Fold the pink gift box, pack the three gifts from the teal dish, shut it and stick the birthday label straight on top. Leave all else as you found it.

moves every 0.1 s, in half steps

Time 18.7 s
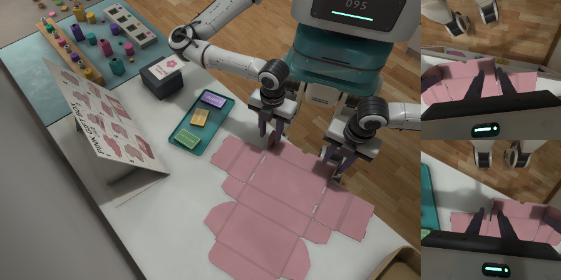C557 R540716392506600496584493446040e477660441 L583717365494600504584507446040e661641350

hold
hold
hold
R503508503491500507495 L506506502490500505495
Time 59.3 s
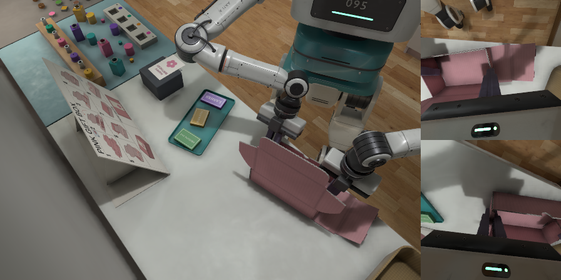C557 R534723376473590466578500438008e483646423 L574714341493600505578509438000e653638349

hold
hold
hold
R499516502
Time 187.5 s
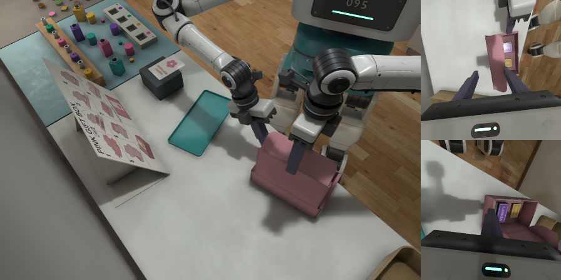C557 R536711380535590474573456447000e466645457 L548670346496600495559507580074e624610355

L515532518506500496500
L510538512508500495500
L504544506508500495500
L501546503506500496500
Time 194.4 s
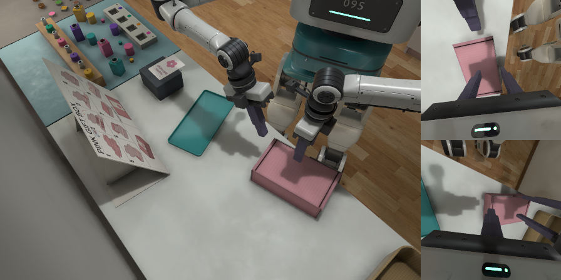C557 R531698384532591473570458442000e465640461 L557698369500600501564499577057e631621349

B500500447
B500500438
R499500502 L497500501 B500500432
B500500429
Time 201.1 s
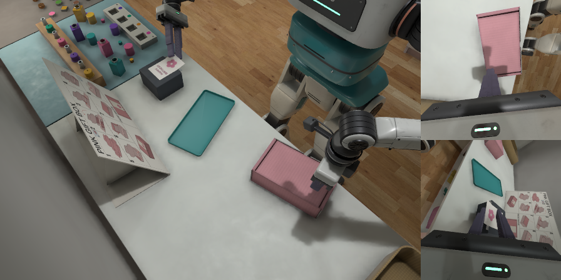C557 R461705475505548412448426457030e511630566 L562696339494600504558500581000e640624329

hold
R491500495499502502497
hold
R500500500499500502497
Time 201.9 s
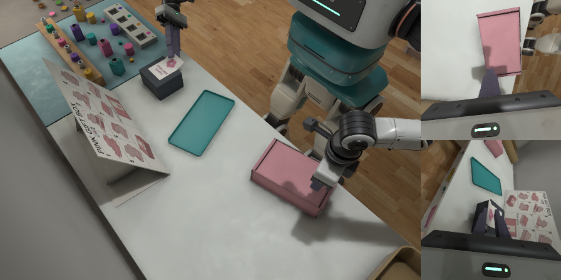C557 R460705474504548412448426458018e510630565 L561696339494600504558500581000e640624329

hold
R500500500500500500497
hold
R500500500500500500497
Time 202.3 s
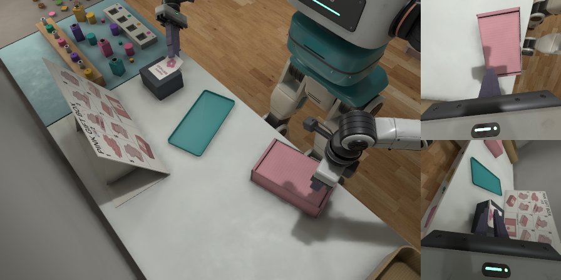C557 R460705474504548412448426458012e510630565 L561696339494600504558500581000e640624329

hold
R500500500500500500497
hold
R500500500500500500497
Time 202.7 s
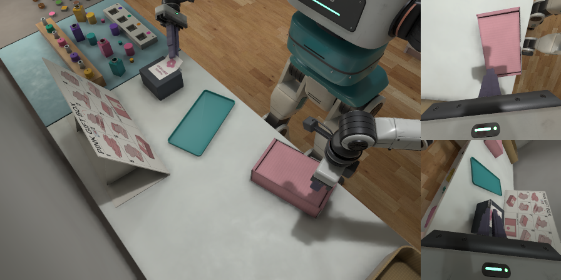C557 R460705474504548412448426458000e510630565 L561696339494600504558500581000e640624329

hold
hold
hold
hold
hold
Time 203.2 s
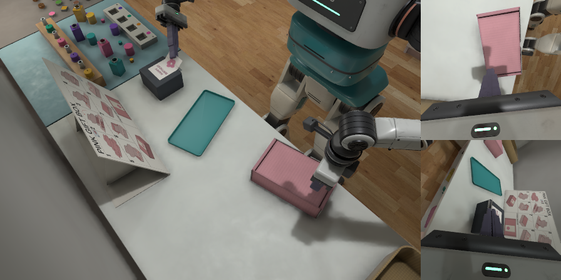C557 R460705474504548412448426458000e510630565 L561696339494600504558500581000e640624329

hold
hold
hold
hold
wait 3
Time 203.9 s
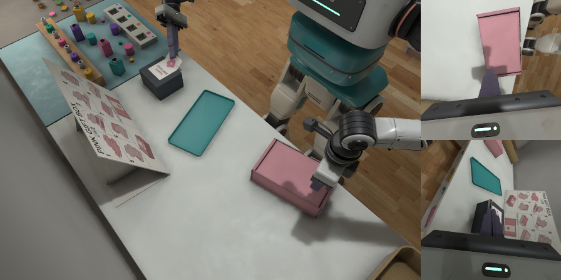C557 R460705474504548412448426458000e510630565 L561696339494600504558500581000e640624329

hold
hold
hold
hold
hold
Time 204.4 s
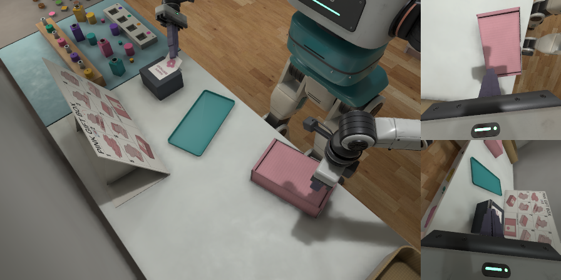C557 R460705474504548412448426458000e510630565 L561696339494600504558500581000e640624329

hold
hold
hold
R500494500
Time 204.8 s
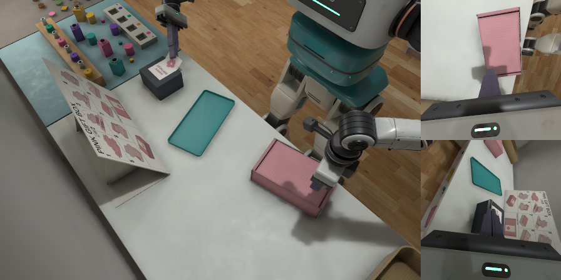C557 R460705474504548412448426458000e510630565 L561696339494600504558500581000e640624329

R499484497
R494474494
R490464492
R490454492
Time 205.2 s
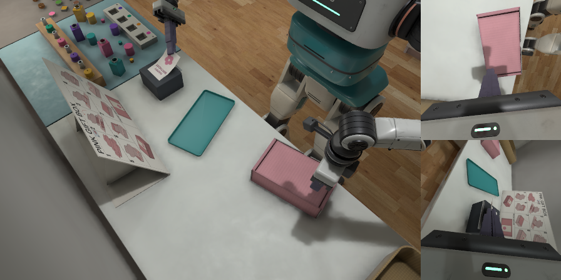C557 R459698472504548412448426457000e512629566 L561696339494600504558500581000e640624329

R491446495
R495440496498500499500
R501440498
R502448501
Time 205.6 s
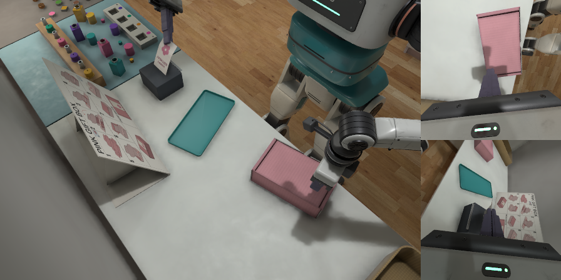C557 R458685472504547412448426458000e515628568 L561696339494600504558500581000e640624329

R503460503
R501478503
hold
hold
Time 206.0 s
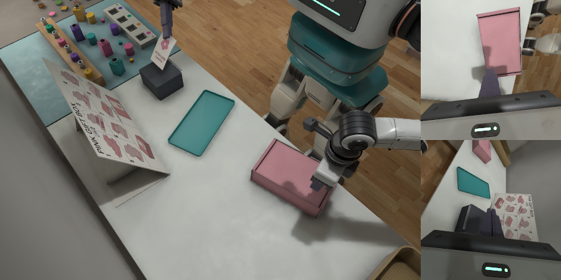C557 R458681472504547412448426458000e517627569 L561696339494600504558500581000e640624329

hold
R511500487500498500500
R525502471
R542504449500496500500
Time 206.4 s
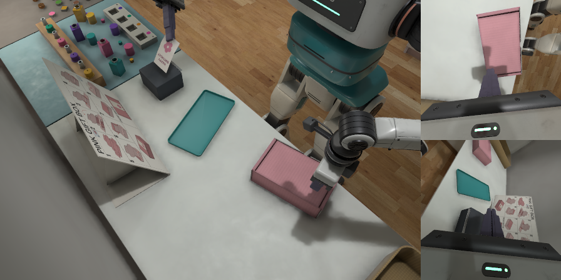C557 R462681468505547412449426457000e517627569 L561696339494600504558500581000e640624329

R557504431500496500500
R565504419500494500500e487506495
R569504414500494500500 Le497490501
R570504413500494500500
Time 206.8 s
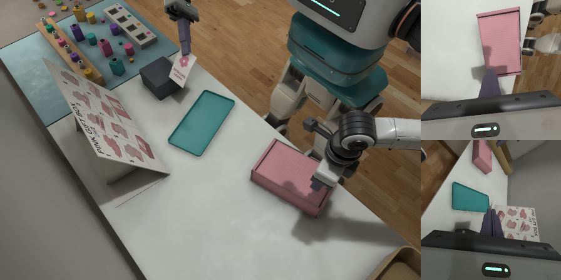C557 R477682450509547412451426455000e514628568 L562696339494600504558500581000e640624329

R572504413500494500500
R572506413500494500500
R571506415500494500500
R569504416500494500500
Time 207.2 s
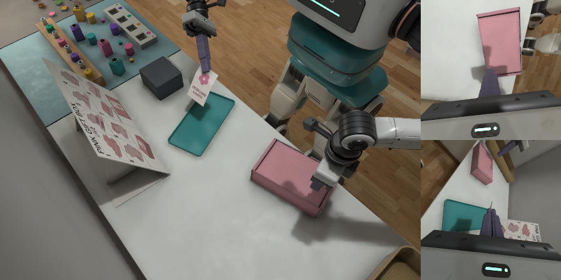C557 R494684431513548413453426452000e504630561 L561696339494600504558500581000e640623329

R566502418500494500500e439516446
R563504425e440510436
R557504431500496500500e445510433
R559504432500494500500e451528431
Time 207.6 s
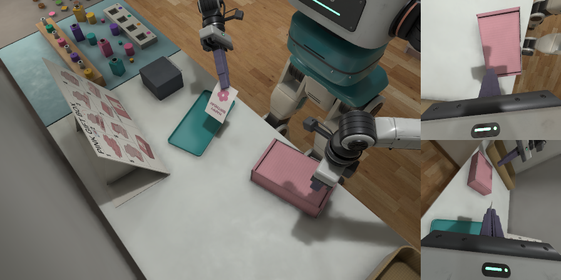C557 R508684414517548414455426450000e492633547 L562696339494600504558500581000e640623329

R564506423501494498500e452546417
R567506416501496498500e456562403
R565504413500496500500
R567502414499496502500
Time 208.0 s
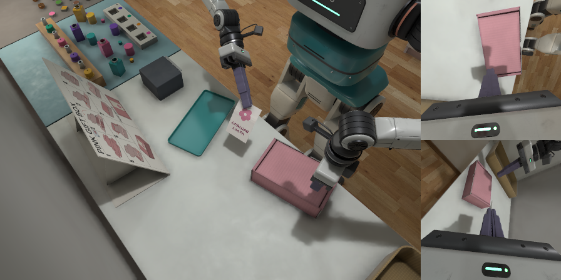C557 R524685396521548415457426448000e482646526 L561696339494600504558500581000e640623329

R568502412499496502500
R570506413500496500500e496552382
R569506414500494500500
R569506416500494500500
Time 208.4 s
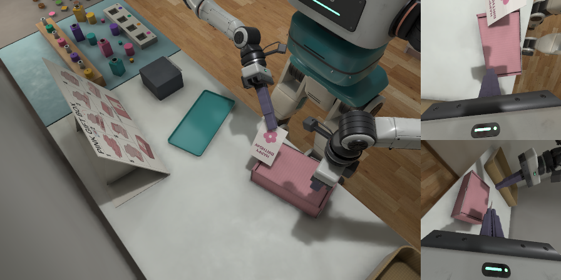C557 R540686377524548416460426446000e482657500 L561696339494600504558500581000e640623329

R565506419500494500500
R557504431e523520413
R540504453500496500500e518508438
R523504472e512504466
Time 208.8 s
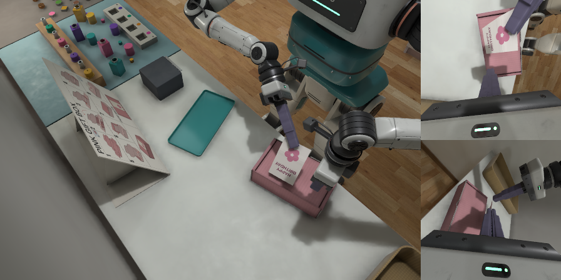C557 R551687364527548416461426445000e487662480 L562696339494600504558500581000e640623329

R509502488e505502487 Le500506500
hold
hold
hold
hold
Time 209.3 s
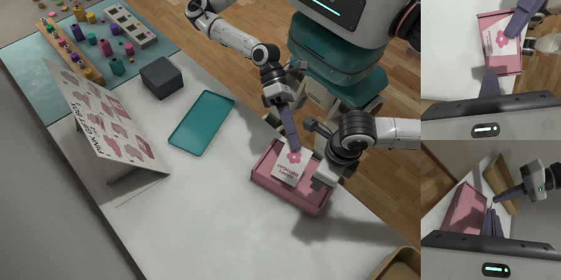C557 R552687363527548416461426445000e488662478 L561696339494600504558500581000e640623329

R497512501 L497500503
R497522503 L492502505
R500530511 L484504514
R507534517 L479506518
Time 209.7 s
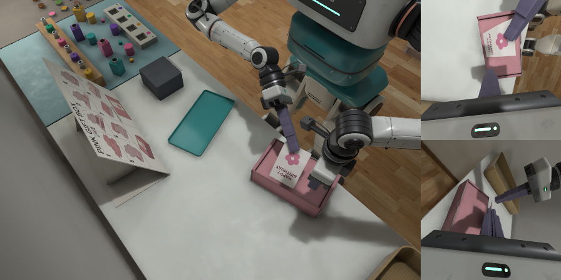C557 R552691364527548416461426445000e488665480 L560696341494600504558500581000e638623329

R510530519 L472508524
R513528517 L469512527
R512526515 L471516528
R509526512 L472520526
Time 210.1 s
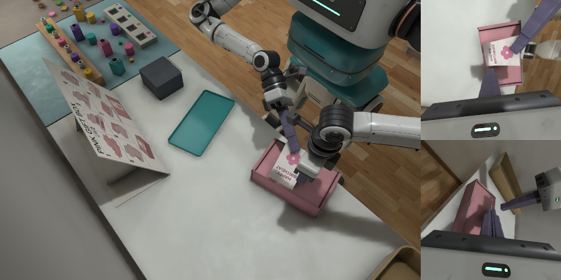C557 R554698368527548416461426445000e491670484 L553699346494600504558500581000e630624328

R505526508 L472522524
R506526506 L474524525
R505524504 L477528523
R503524503 L480530520
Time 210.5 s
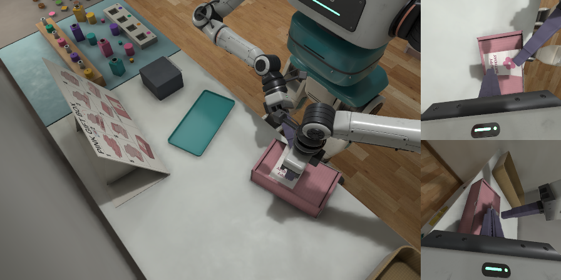C557 R555703369527548416461426445000e493674486 L547705352494600504558500581000e622626328

R501516503 L486532514
R499510502 L491530507
R500504500 L495522502
L500514500
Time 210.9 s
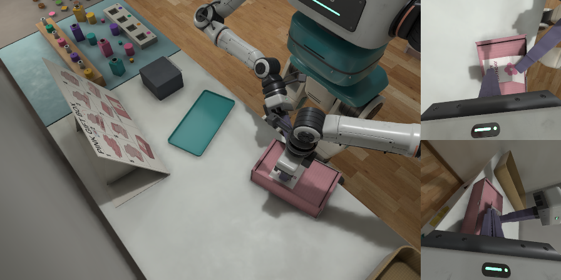C557 R555706369527548416461426445000e494675487 L545710354494600504558500581000e619628328

hold
hold
R500500500500500500510
hold
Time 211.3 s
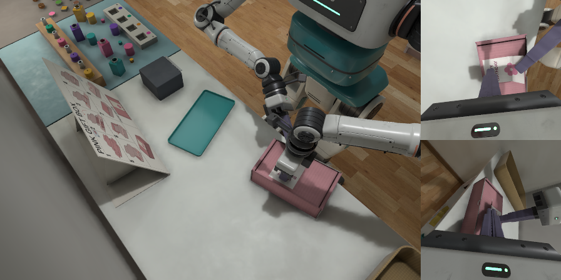C557 R556706369527547416461426445000e494676487 L545710354494600504558500581000e619628329

hold
hold
hold
hold
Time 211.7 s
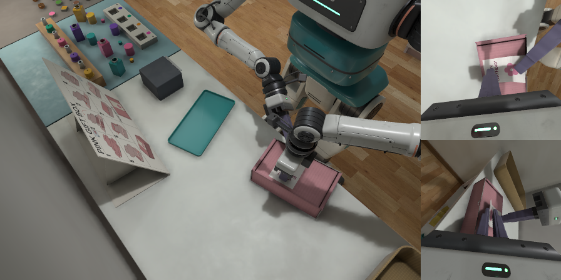C557 R556706370527547416461426445010e494676487 L545710354494600504558500581000e619628329

R501496503
R505488508
R512480515
R516472521
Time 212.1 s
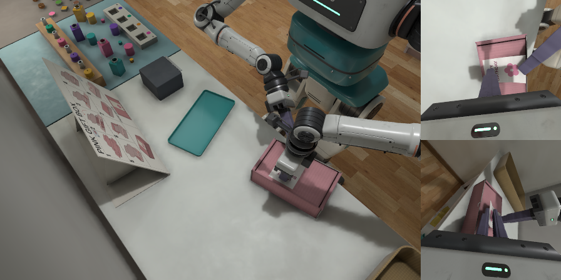C557 R557703372527547416461426445010e493676488 L545710354494600504558500581000e619628329

R505468527500500500514 L500508500
R484466532 L500502500
R461464537500500500529 L503494503
R445464542 L506488506
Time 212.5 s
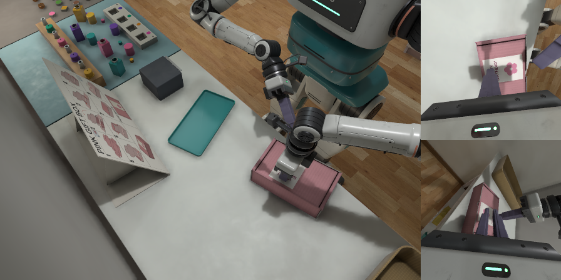C557 R554696379527548416461426445023e489671494 L545710354494600504558500581000e619628328

R434468542 L510486512
R424476539 L514492520e506488500
R421480535 L517498523
R424482534 L518500526
